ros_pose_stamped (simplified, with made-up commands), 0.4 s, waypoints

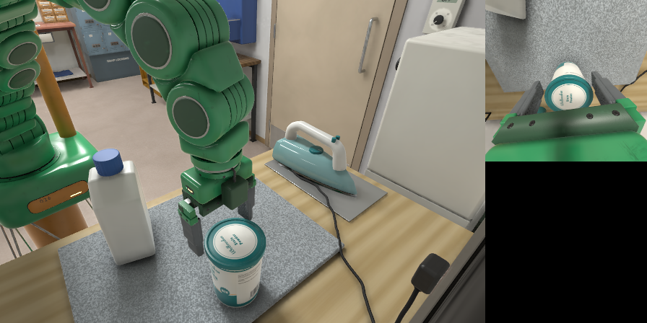R 729 198 130, 0 1 -100, 0 100 1, 94. Camera 977 9 467, -60 57 -56, 69 72 0
pose: {position: {x: 0.7290, y: 0.1983, z: 0.1297}, orientation: {x: 0.002, y: 1.000, z: 0.003, w: 0.001}}
gripper: {position: 0.0940}

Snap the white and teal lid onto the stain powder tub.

pose: {position: {x: 0.7506, y: 0.1979, z: 0.1493}, orientation: {x: 0.002, y: 1.000, z: -0.001, w: 0.001}}
gripper: {position: 0.0819}
